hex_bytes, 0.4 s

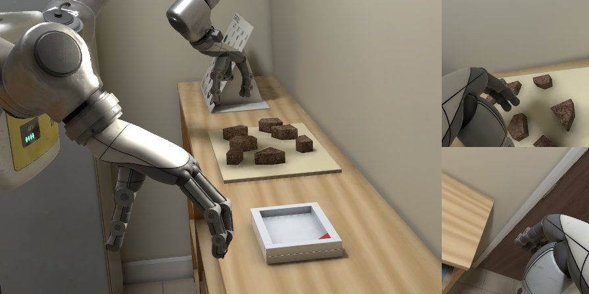R -81 336 742, 0 100 0, 99 0 -14, 104, tips 9 -10 133, 25 112 135, 7 113 135, -11 113 131. L 3 393 1670, 0 100 0, -71 0 -71, 73, tips 11 -6 134, 25 -95 135, 7 -96 135, -11 -44 71. Base. Camera 1427, -2 30 95, 100 6 0

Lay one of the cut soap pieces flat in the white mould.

7FF8088048008008000008008008008008008008008008008008008007717C7C4F7F07EC6254AD800800800800800800800800800800800800800800800
